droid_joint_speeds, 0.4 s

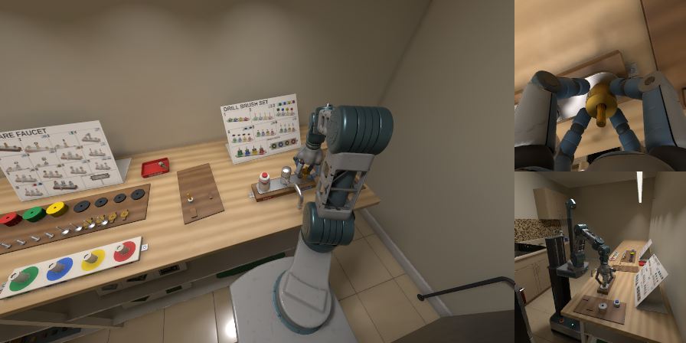R joints 41 -19 8 118 0 54 135, 491 -226 78, 0 0 -100, -92 -40 0, 43, tips 0 -32 157, 31 0 157, 0 30 157, -31 0 157. Torso joints 571. Base. Head -16 47. Camera 17 141 683, 65 -19 -73, -28 -96 0

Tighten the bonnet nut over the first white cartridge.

[0.23, -0.33, 0.05, -0.09, 0.00, 0.05, -2.03, 0.71, 0.000, 0.000, 0.000, 0.000, 0.000, 0.000, 0.000, 0.007, 0.000, -0.004, 0.000, 0.000, 0.000, 0.000, 0.000, 0.000, 0.00, 0.00]
